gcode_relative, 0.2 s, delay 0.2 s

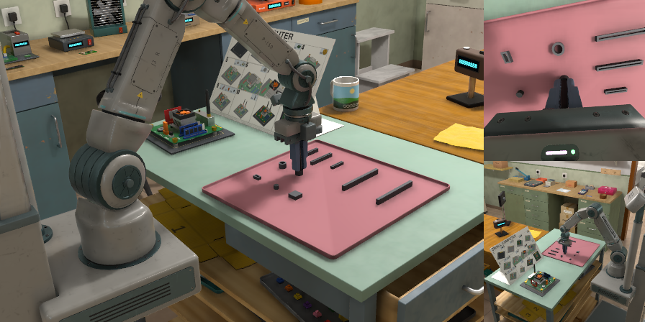R 539 20 31, 1 0 -100, 100 5 1, 10. Base. Camera -265 -983 626, 49 77 -41, 83 -56 -6

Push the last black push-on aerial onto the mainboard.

G91 G1 X-4.2 Y16.8 Z36.6 A0.0 B0.0 C0.0 S0.0
